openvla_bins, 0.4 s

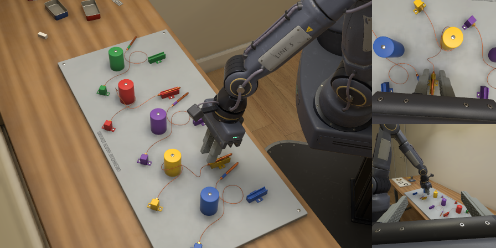R 157 -486 1328, -27 76 -59, -95 -32 2, 110. L 52 66 1194, -26 73 64, -43 -68 60, 20. Camera 993, 1 -66 -75

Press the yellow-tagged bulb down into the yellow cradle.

128 128 128 128 128 128 255 125 142 142 129 129 127 23
